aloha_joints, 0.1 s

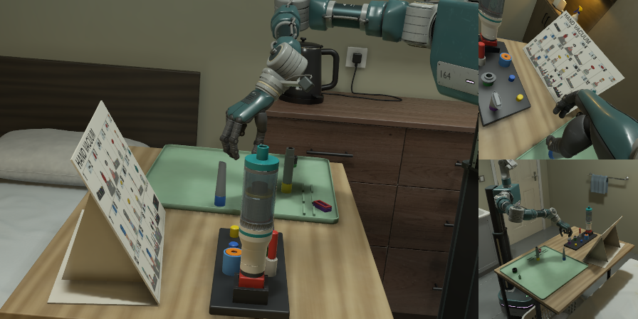R joints 92 53 -108 113 47 -58 72, 557 -147 173, 1 -1 -100, 100 8 0, 40, tips 15 19 124, 24 74 125, 7 75 126, -10 40 66, -22 39 59. Torso joints 757. Base. Camera 1276 1102 615, -47 -83 -31, -88 47 7
[1.604, 0.917, -1.892, 1.964, 0.826, -1.004, 1.254, 0.42, 0.015, 0.019, 0.124, 0.024, 0.074, 0.125, 0.007, 0.075, 0.126, -0.010, 0.040, 0.066, -0.022, 0.039, 0.059, 0.757, 0.000, 0.000, 0.000]

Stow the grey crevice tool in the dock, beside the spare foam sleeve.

[1.620, 1.072, -1.925, 1.920, 0.966, -0.785, 0.894, 0.42, 0.015, 0.019, 0.124, 0.024, 0.074, 0.125, 0.007, 0.075, 0.126, -0.010, 0.041, 0.065, -0.022, 0.039, 0.059, 0.757, 0.000, 0.000, 0.000]
